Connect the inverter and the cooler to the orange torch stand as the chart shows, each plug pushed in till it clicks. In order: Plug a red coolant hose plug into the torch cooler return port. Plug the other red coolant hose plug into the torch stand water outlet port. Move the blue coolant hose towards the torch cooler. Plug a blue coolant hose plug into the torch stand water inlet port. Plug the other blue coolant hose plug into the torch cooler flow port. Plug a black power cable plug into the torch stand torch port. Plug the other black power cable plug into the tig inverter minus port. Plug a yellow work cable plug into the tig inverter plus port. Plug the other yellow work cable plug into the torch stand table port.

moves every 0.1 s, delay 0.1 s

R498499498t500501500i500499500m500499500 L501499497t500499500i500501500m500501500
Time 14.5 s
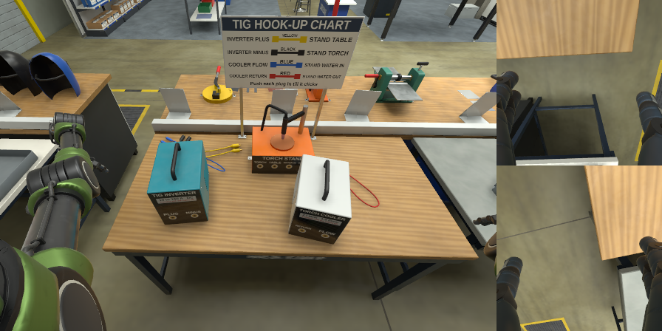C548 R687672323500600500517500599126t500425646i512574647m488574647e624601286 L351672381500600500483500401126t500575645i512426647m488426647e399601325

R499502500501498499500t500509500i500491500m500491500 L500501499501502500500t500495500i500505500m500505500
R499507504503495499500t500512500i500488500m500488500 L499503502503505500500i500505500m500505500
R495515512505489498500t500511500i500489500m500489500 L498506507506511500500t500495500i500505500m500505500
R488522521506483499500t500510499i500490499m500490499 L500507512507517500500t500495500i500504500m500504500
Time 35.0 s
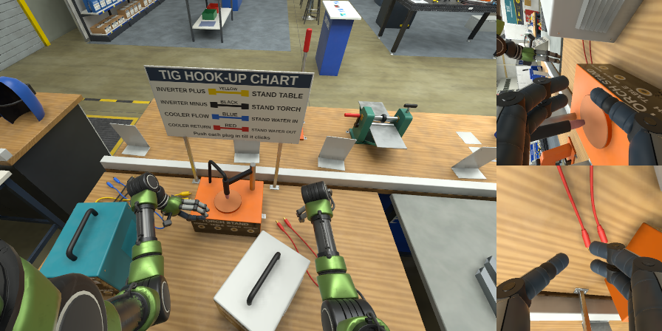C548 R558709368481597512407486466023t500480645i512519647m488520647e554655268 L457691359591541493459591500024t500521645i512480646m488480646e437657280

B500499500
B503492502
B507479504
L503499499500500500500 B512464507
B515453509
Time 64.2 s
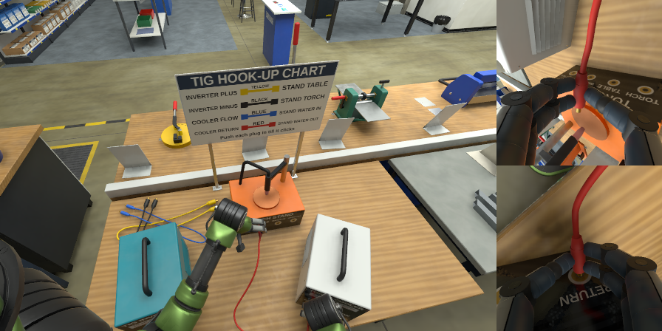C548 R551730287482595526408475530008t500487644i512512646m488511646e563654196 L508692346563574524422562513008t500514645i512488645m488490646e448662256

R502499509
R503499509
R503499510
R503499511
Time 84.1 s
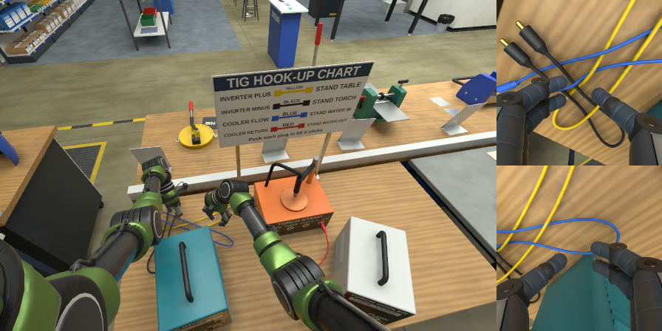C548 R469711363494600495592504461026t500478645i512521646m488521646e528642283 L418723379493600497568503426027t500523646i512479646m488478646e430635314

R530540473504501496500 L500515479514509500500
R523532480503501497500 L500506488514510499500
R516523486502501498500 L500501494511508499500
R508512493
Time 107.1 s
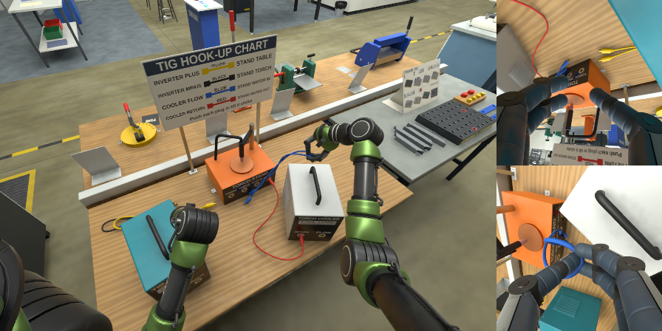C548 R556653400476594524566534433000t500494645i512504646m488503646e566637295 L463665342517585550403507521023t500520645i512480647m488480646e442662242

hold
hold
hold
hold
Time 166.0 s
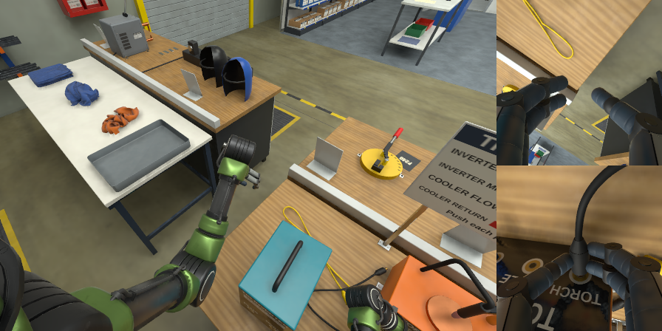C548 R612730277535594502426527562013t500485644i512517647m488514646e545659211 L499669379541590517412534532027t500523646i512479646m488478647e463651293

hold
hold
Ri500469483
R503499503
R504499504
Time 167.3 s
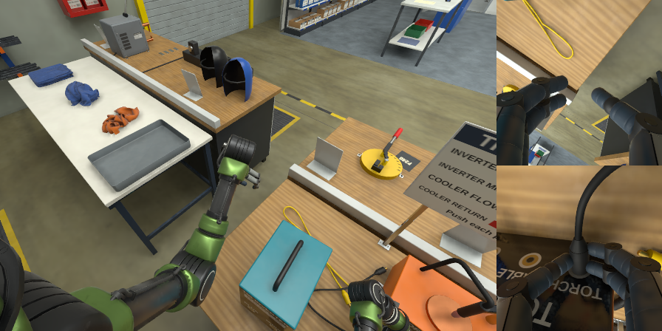C548 R615730280535594500426527561013t500485644i512517646m488514645e547660216 L500669380541590517412534532027t500523646i512479646m488478647e464651293

R511499512
R501500500500500500500
R500500500501500499500
hold
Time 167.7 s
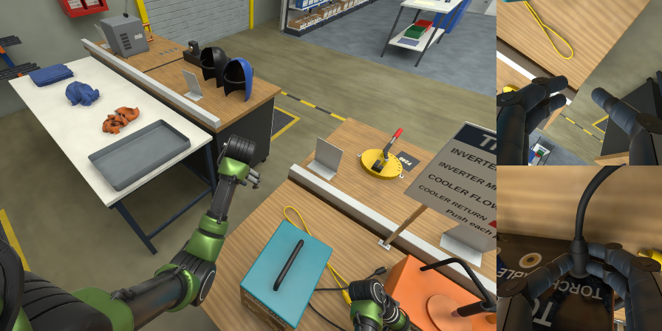C548 R615729280535594500426527561013t500486643i512517647m488514646e548660216 L500669380541590517412534532027t500523646i512479646m488478647e464651294

R501500501
hold
hold
R500500500501499499500
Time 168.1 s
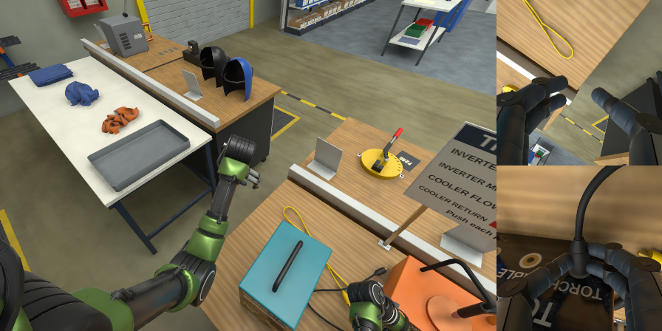C548 R614729279535594501426527562013t500486643i512517647m488514646e546660214 L500669379541590517412534532027t500523646i512479646m488478647e463651293

R498500499501500499500t500524488i500478491m500480492
Rt500508497i500492498m500493498
Rt500499500i500501500m500501500
Rt500498500i500502500m500502500
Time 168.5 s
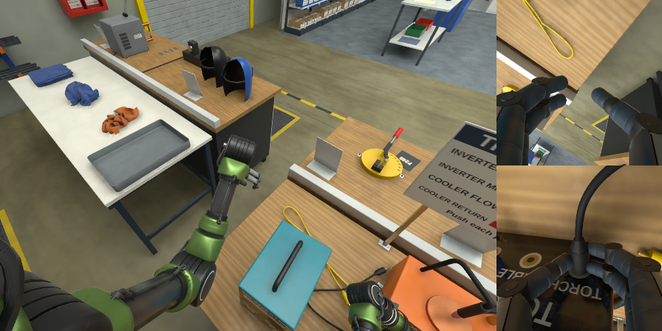C548 R613729279536593501426528562015t500484644i512518647m488515646e546660213 L499669379540590516412534532027t500523646i512479646m488478647e463651293

Rt500498500i500503500m500503500
Rt500497500i500504500m500504500
Rt500493500i500505499m500507500
Rt500491501
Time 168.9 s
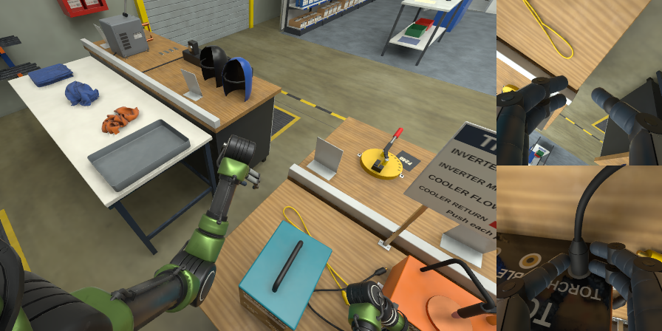C548 R613730279536593501426528562023t500480644i512522647m488519646e546660213 L499669379541590516412534532027t500523646i512479646m488478647e463651293

Rt500495501m500505500
Rt500498501
R499498499
R498496498
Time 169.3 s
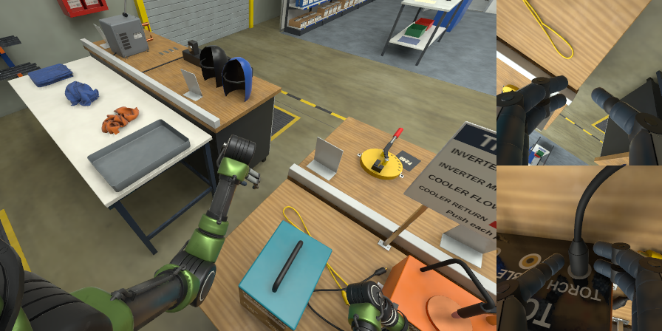C548 R613730279536593501426528562032t500475645i512524646m488524646e546660213 L499669379541590516412534532027t500523646i512479646m488478647e463651292

R496492498
R491485499501500501500
R485476501502502501500
R478467506505504503500
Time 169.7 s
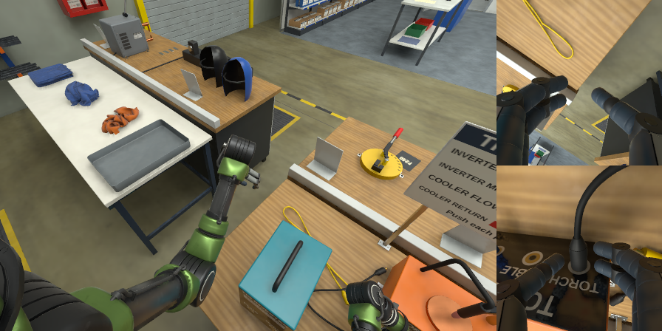C548 R611725279535594502426526562032t500475645i512524646m488524646e545659211 L499669379541590516412534532027t500523646i512479646m488478647e463651292

R474460514508507504500
R475458526513511506500
R480459538517514506500t500495500i500505500m500505500
R492469550520517506500
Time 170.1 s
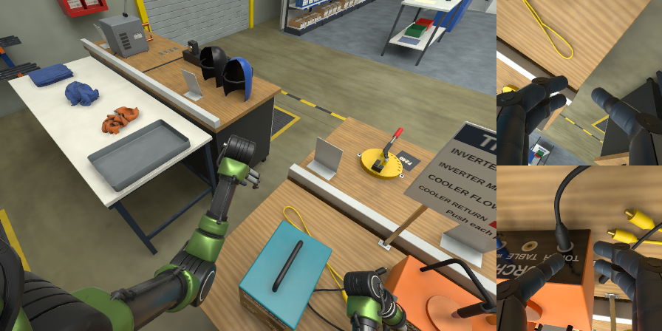C548 R603713285532594509431516571032t500475645i512524646m488524646e547659210 L499669379541590516412534532027t500523646i512479646m488478647e463651293

R504481558520519506500
R516499561518521506500
R524514560514523507500
R529529555509523507500
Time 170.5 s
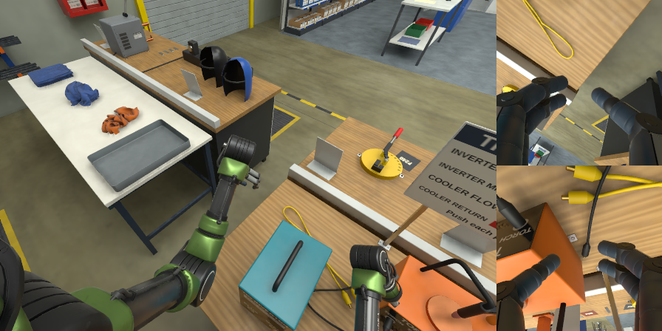C548 R605708305529593523449495586042t500470645i512529646m488529646e551662223 L499669379541590516412534532027t500523646i512479646m488478647e463651293

R531538549505523507500
R531542540502522507500
R529541531500519507500
R523532520500514506500
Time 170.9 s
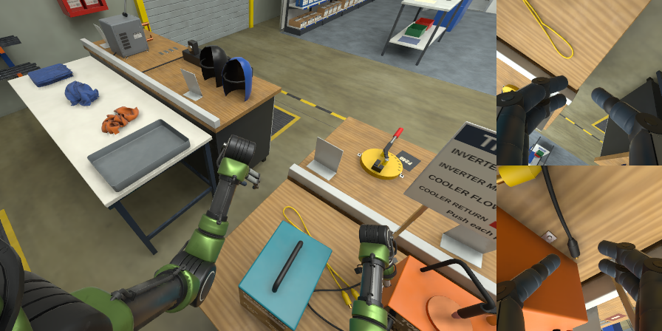C548 R615722321528594521475486596042t500470645i512529646m488529646e560661245 L499669379540590517412534532027t500523646i512479646m488478647e463651292

R516522512500510505500
R508511505
hold
hold
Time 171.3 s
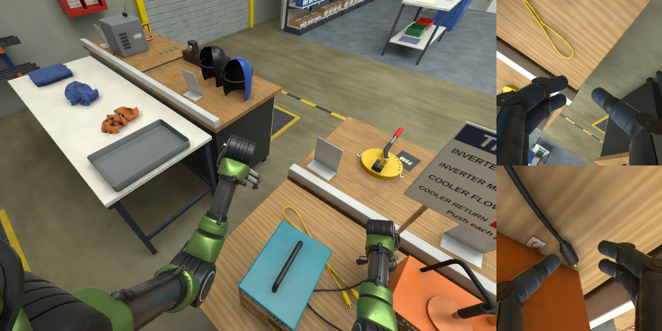C548 R621729326525595517487485598042t500470645i512529646m488529646e566658257 L499669379540590516412534532027t500523646i512479646m488478647e462651292

hold
hold
R501504499499500500500
R503509499
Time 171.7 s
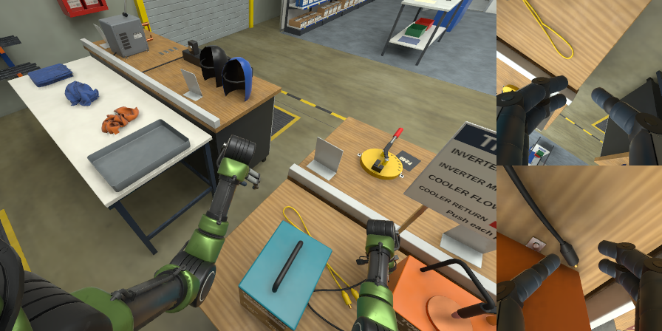C548 R621729326525595517487485598042t500470645i512529646m488529646e567658257 L499669379541590516412534532027t500523646i512479646m488478647e463651292

R504517497
R503522496
R502524495
R501522497
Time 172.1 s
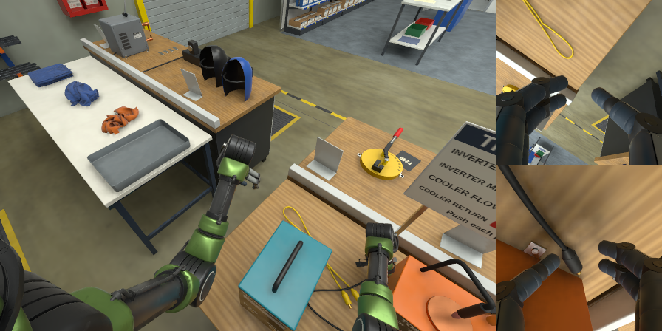C548 R622736325525596516487486598042t500470645i512529646m488529646e568657259 L499669379540590516412534532027t500523646i512479646m488478647e462651292

R499516499500500500500
R498510501
R495505505
R492502510
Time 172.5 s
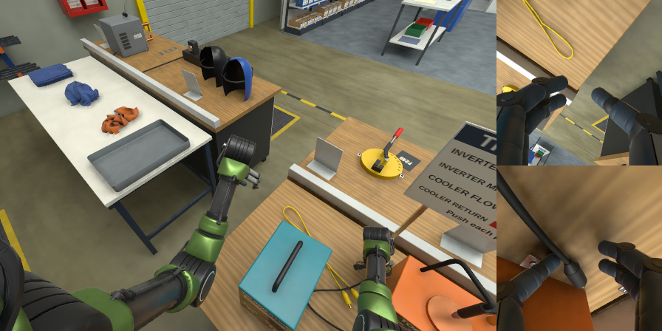C548 R622741325524596516487487598042t500470645i512529646m488529646e569656260 L499669379540590516412534532027t500523646i512479646m488478647e462651292

R489500514500498500500
R486500518500496500500
R485500519500494500500
R486499518500493500500
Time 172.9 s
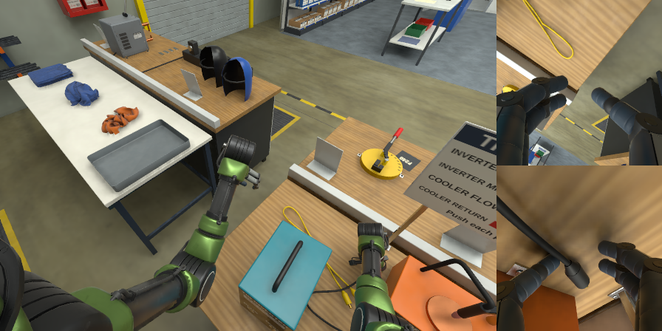C548 R618742331524596517484487598043t500469645i512529646m488529646e569655265 L499669379540590516412534532027t500523646i512479646m488478647e463651292

R489498513500493500500
R492496509501493500500t500500501
R496490503501493500500
R499484498500492500500t500504500i500497500m500497500
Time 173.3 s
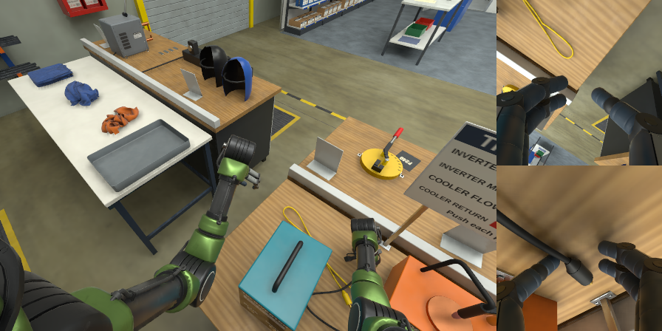C548 R615741335523596518477487596043t500469646i512529646m488529646e568654266 L499669379540590516412534532027t500523646i512479646m488478647e463651292

R504482497499491501500t500506499i500496500m500496500
R509484497497489501500m500496500
R516484498496485501500t500504500i500496500m500496500
R520482498495482501500t500503500i500498500m500498500
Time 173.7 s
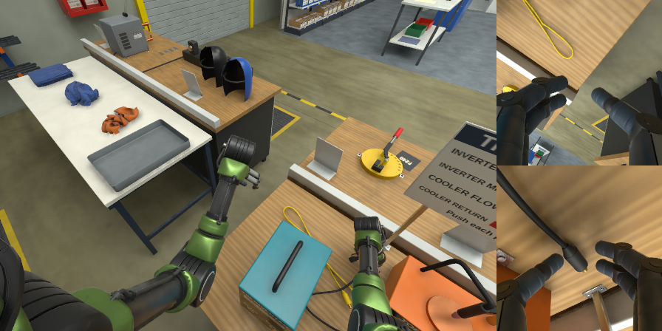C548 R617736335520596519466488593034t500474645i512526646m488525646e568656264 L499669379541590517412534532027t500523646i512479646m488478647e463651292

R520483498495483501500t500513496i500491498m500491498
R516486497495487501500t500503499i500498500m500498500
R509491498497492500500t500510497i500491498m500491498
Rt500494502i500502501m500503501
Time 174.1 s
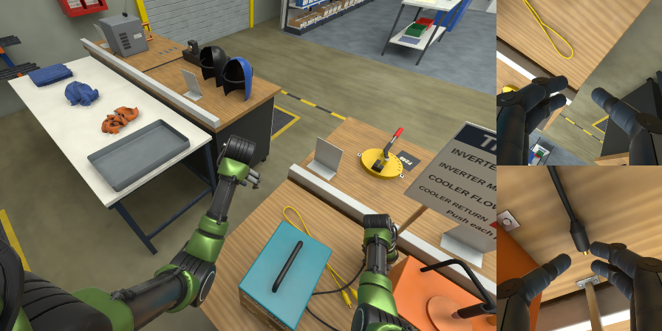C548 R623731334514598517449493586021t500482643i512520645m488520645e569655263 L499669379540590516412534532027t500523646i512479646m488478647e462651292

R500498499i500503501m500503501
hold
Rt500497501
hold
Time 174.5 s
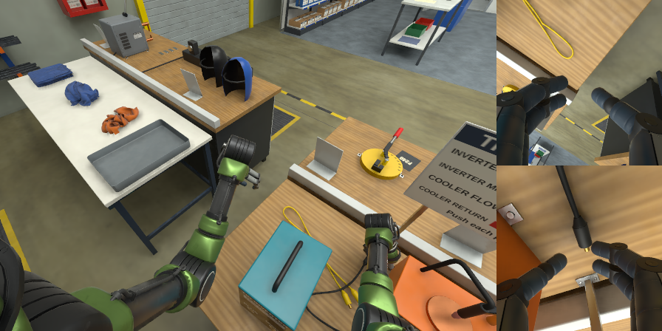C548 R624730334515598516447494585028t500477645i512522646m488522646e570655264 L499669379541590516412534532027t500523646i512479646m488478647e463651292

R499502500500498500500
R497505500500495500500
R496510501500490500500
R494515501500487500500
R495518501500487500500
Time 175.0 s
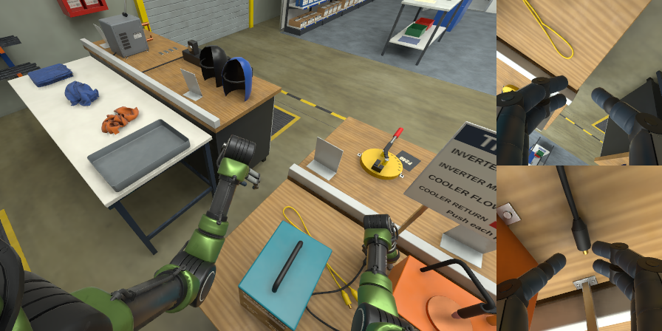C548 R623733335513598517441494581029t500476645i512522646m488522646e569656263 L499669379540590516412534532027t500523646i512479646m488478647e462651292

R495519501501490500500
R497518501501494500500
R498517500
R499512500
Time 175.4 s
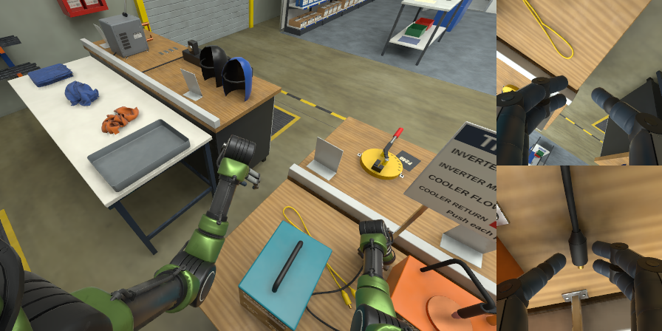C548 R622739335511598519433493574029t500476645i512522646m488522646e569655264 L499669379540590516412534532027t500523646i512479646m488478647e463651292

R499508499500499500500
R499504499
hold
hold
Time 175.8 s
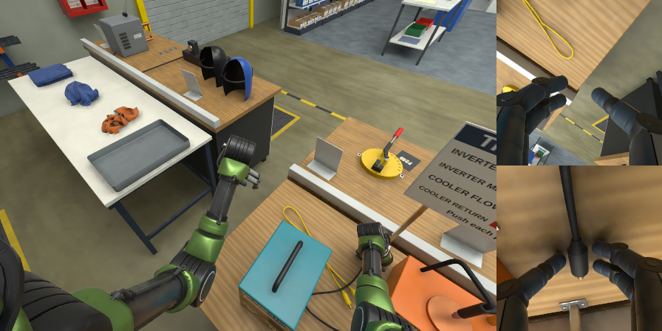C548 R622742335511598519432493573029t500477645i512522646m488522646e569655264 L499669379540590516412534532027t500523646i512479646m488478647e462651292

Rt500503500i500496500m500496500
Rt500504500
Ri500496500m500495500
Rt500504500i500496500m500495500
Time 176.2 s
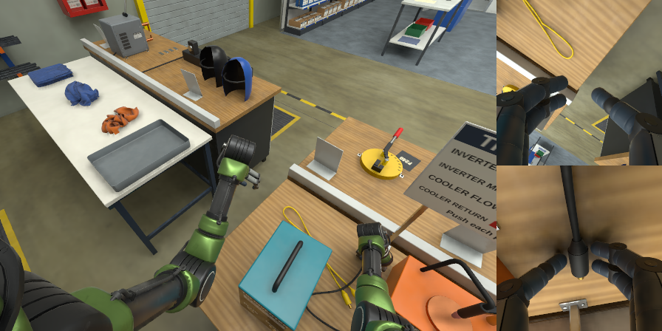C548 R622742335511598519432493573023t500479645i512520646m488519646e569655265 L499669379540590516412534532027t500523646i512479646m488478647e463651292

Rt500504500i500496500m500496500
Rt500504500i500496500m500495500
Rt500505499i500496499m500496499
Rt500518492i500486494m500486494
Rt500530483i500477489m500477489
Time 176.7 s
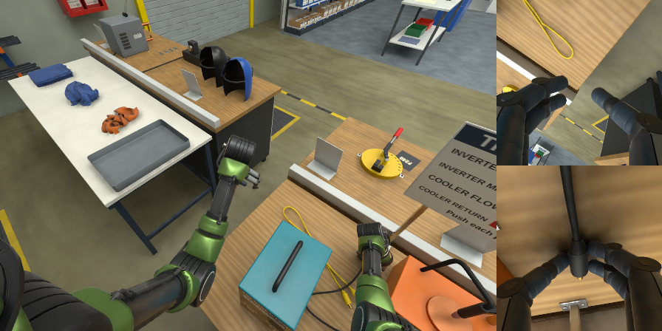C548 R622742336511598519432493573018t500481646i512517647m488516647e570655265 L499669379541590516412534532027t500523646i512479646m488478647e463651292

Rt500533480i500474487m500474487
Ri500473487m500473487
Rt500526486i500477489m500477489
Rt500521490i500480492m500481492
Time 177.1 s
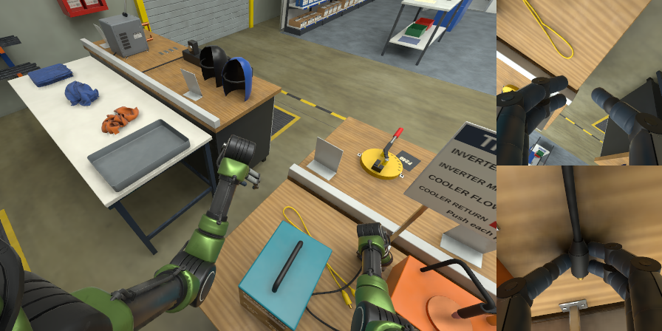C548 R622742335511598519432493573015t500483644i512516646m488515646e569655264 L499669379541590516412534532027t500523646i512479646m488478647e463651292

hold
Rt500522490
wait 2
R499495499
R499490498
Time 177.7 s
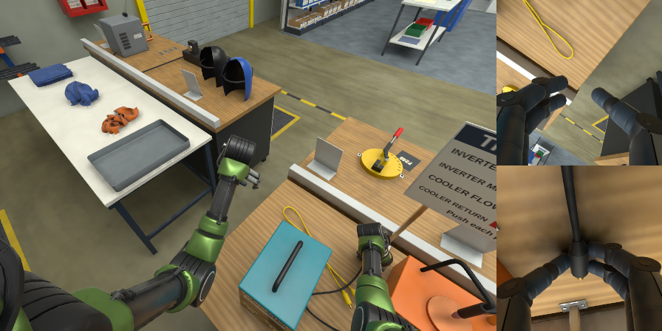C548 R622742335511598519432493573015t500483644i512516646m488515646e569655264 L499669379540590516412534532027t500523646i512479646m488478647e463651292

R496480496
R492470492501500501500
R484459485502499501500
R476452478502498502500t500524489i500479491m500479491
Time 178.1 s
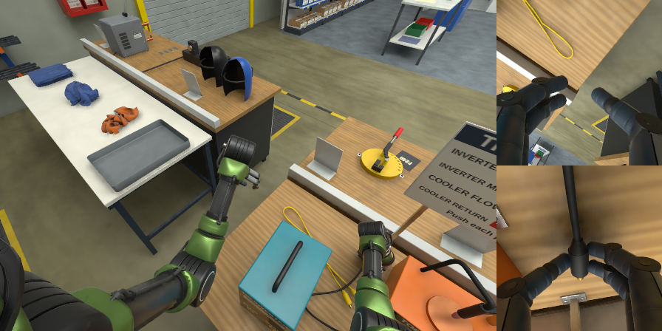C548 R621737334510598519432493573015t500483644i512516646m488515646e568656261 L499669379540590516412534532027t500523646i512479646m488478647e462651292

R468448471503497502500t500527486i500476489m500477489
R463447466503497503500t500530483i500474487m500474487
R459450462503497503500t500531482i500473486m500473486
R457454459503496504500
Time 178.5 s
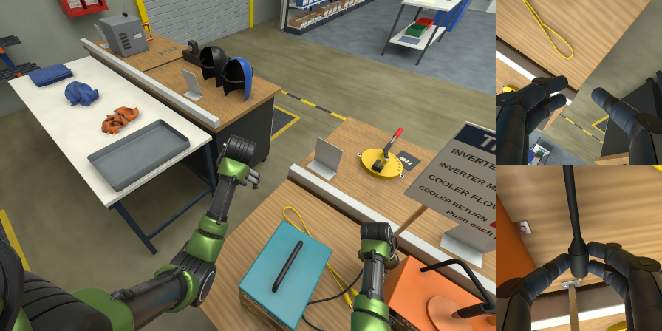C548 R611720326508597523430489571015t500484644i512516646m488515646e560661246 L499669379541590516412534532027t500523646i512479646m488478647e463651292

R454461456503496505500t500530483
R452467453503496506500
R450475450502495507500
R449482448501495507500
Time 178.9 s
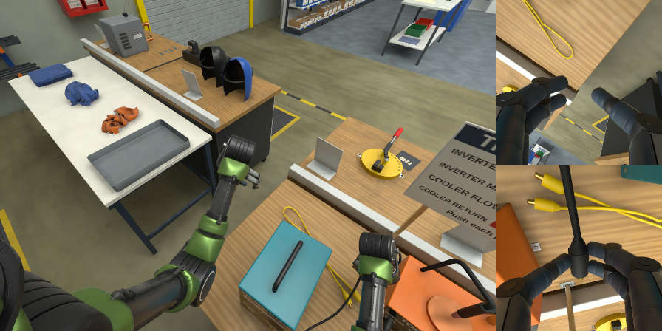C548 R594705310501596527428482567014t500484644i512516646m488515646e551662223 L499669379541590516412534532027t500523646i512479646m488478647e463651292

R447490447501495508500
R447495446500495509500
R447499446499495510500
R447501446498495510500
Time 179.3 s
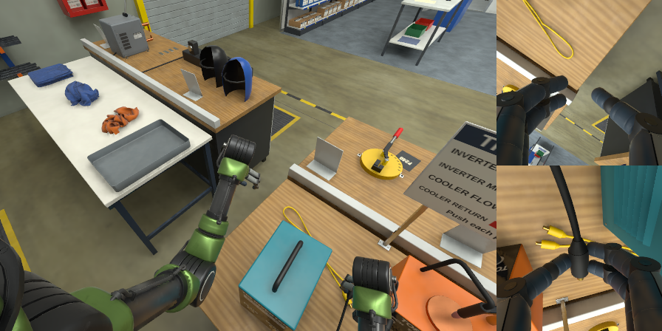C548 R576701292491596528426475562014t500484644i512516646m488515646e548657202 L499669379541590516412534532027t500523646i512479646m488478647e463651292

R447503446497496511500
R447504446496496512500
R447506448495496514500
R445507450495495516500
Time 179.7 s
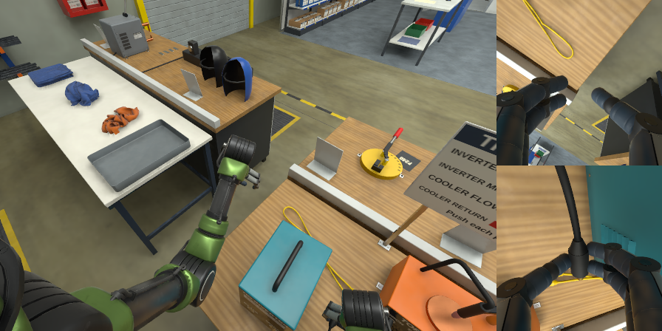C548 R557702274478594524426468559014t500484644i512516646m488515646e554648183 L499669379541590516412534532027t500523646i512479646m488478647e463651293

R443510456494495516500
R441513462494496516500
R441519472495497514500
R442524482498498511500
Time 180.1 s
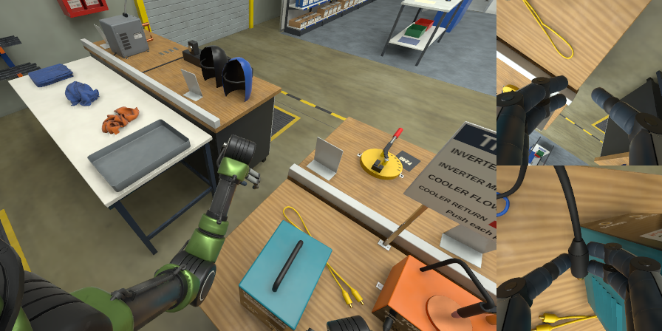C548 R538706260461590517430459558014t500484644i512516646m488515646e573643179 L499669379541590516412534532027t500523646i512479646m488478647e463651293

R446530494502500505500
R451534502507501500500
R457536508512503495500
R462536510515505492500
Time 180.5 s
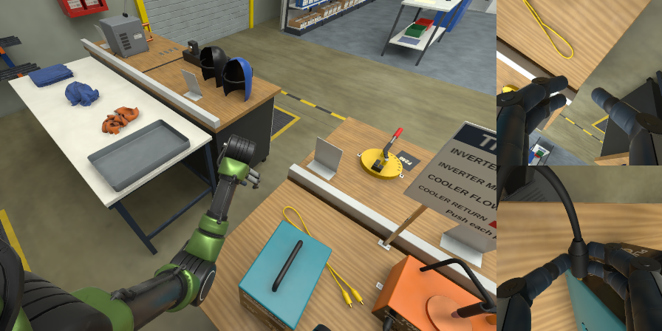C548 R522714258456588519432454557014t500484644i512516646m488515646e589646192 L499669379540590516412534532027t500523646i512479646m488478647e463651293

R468534510517505490500
R473530509517505490500
R480522506515504491500
R486515503511503494500
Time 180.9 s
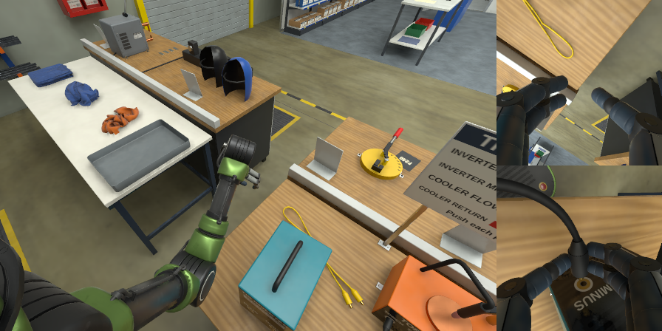C548 R511726262468587537429452551014t500484644i512516646m488515646e593652215 L499669379540590517412534532027t500523646i512479646m488478647e463651292

R493508501506502497500
hold
hold
hold
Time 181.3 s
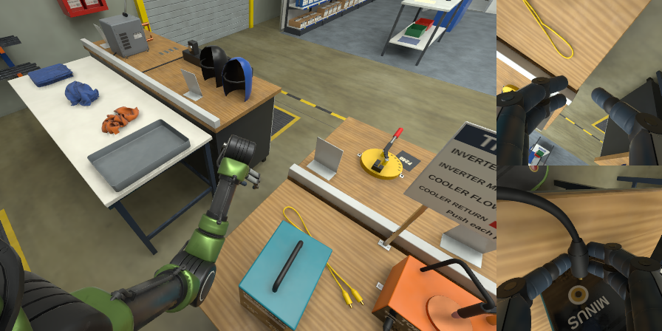C548 R508730263474584547428451549014t500484644i512516646m488515646e590655222 L499669379541590516412534532027t500523646i512479646m488478647e463651292

R502499501
R504499504501501499500
R509500508
R513500512
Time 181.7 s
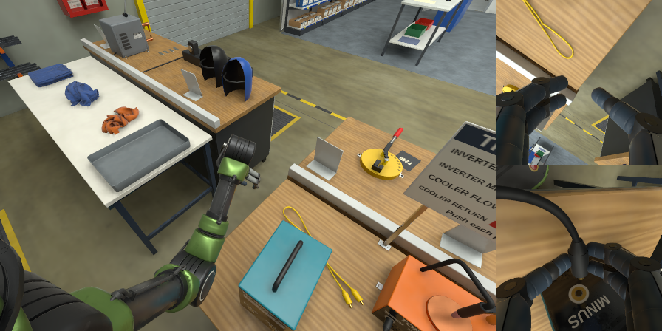C548 R509730264474584547428451549014t500484644i512516646m488515646e590654221 L499669379541590516412534532027t500523646i512479646m488478647e463651293

R514500512501501499500
R512500511
R509500509
R506500508
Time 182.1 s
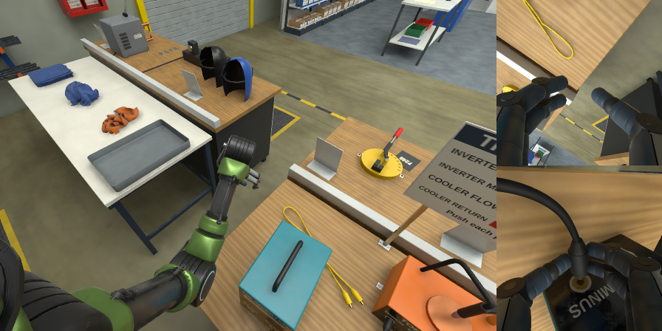C548 R513731269475584548428451549014t500484644i512516646m488515646e590653216 L499669379541590516412534532027t500523646i512479646m488478647e463651293

R504499506
R502499504
hold
R501500501501501500500
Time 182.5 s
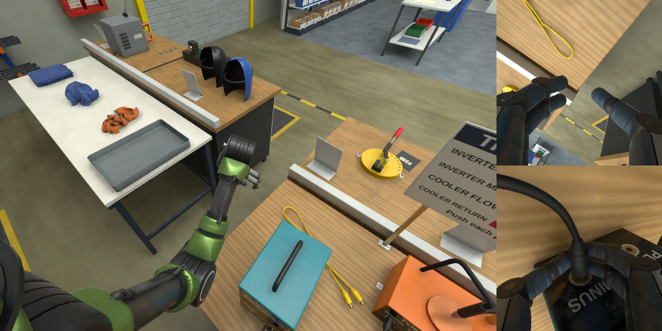C548 R515731271475584548428451549014t500484644i512516646m488515646e590653215 L499669379541590516412534532027t500523646i512479646m488478647e463651293

Rt500530484i500473486
hold
hold
R501500501
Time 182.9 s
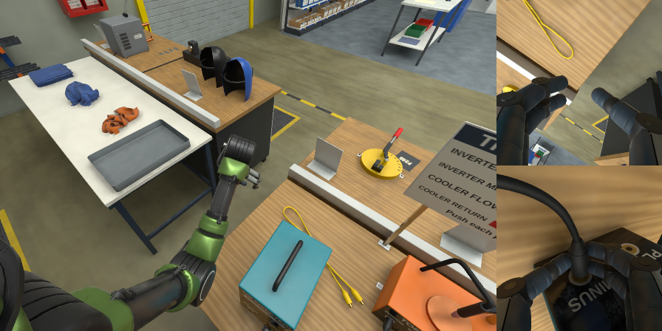C548 R515731271475584548428451549014t500484644i512516646m488515646e590653215 L499669379541590516412534532027t500523646i512479646m488478647e463651293

R502499502
R503499504
R504499505
R505500506
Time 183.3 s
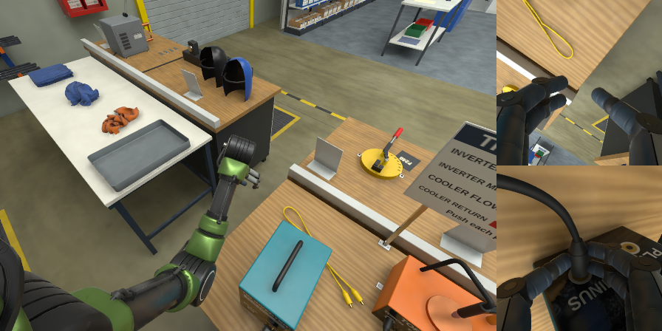C548 R515730271475584548428451549014t500484644i512516646m488515646e590653214 L499669379541590516412534532027t500523646i512479646m488478647e463651293

R505500507
R506500508
R506500508m500472485
R506500508
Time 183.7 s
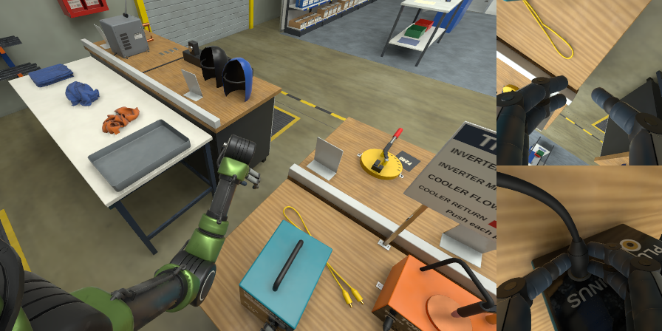C548 R517731273475584548428451549014t500484644i512516646m488515646e590653213 L500669380541590517412534532027t500523646i512479646m488478647e463651294

R500500500500500500500t500531482i500474488m500474487
R500500500501501500500
hold
hold
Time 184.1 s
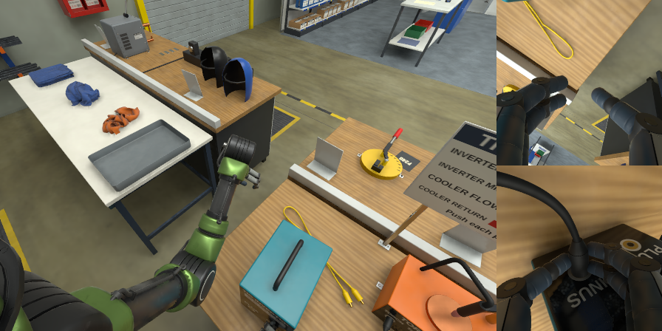C548 R517731273475584548428451549014t500484644i512516646m488515646e590653213 L500669380541590517412534532027t500523646i512479646m488478647e463651293

hold
hold
R499499498
R498500497t500524488i500480491m500480491
